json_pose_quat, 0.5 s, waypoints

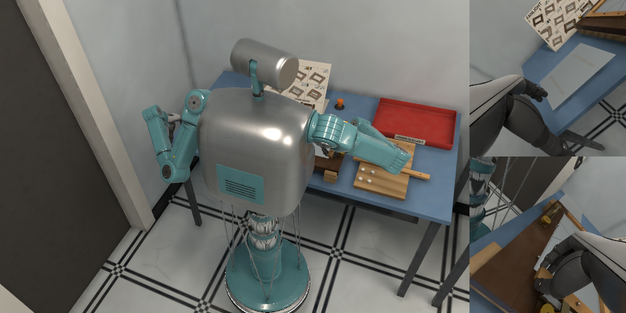R 365 -198 86, 2 0 -100, -1 100 0, 18, tips 15 30 124, 21 63 125, 4 64 125. L 151 490 196, 0 0 -100, -100 0 0, 96, tips 15 12 123, 21 -106 124, 4 -106 125. Base. Camera -904 -436 1401, 60 36 -72, 42 -90 -9
{"right": {"position": [0.365, -0.198, 0.086], "rotation": [0.011, -0.005, 1.000, 0.001], "gripper": 0.018, "thumb": [0.015, 0.030, 0.124], "index": [0.021, 0.063, 0.125], "middle": [0.004, 0.064, 0.125]}, "left": {"position": [0.151, 0.490, 0.196], "rotation": [0.000, -0.707, 0.707, 0.000], "gripper": 0.096, "thumb": [0.015, 0.012, 0.123], "index": [0.021, -0.106, 0.124], "middle": [0.004, -0.106, 0.125]}, "base": [0.000, 0.000, 0.000]}

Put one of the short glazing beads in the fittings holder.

{"right": {"position": [0.365, -0.200, 0.133], "rotation": [0.036, 0.000, 0.999, 0.002], "gripper": 0.003, "thumb": [0.018, 0.055, 0.115], "index": [0.020, 0.047, 0.119], "middle": [0.004, 0.056, 0.122]}}
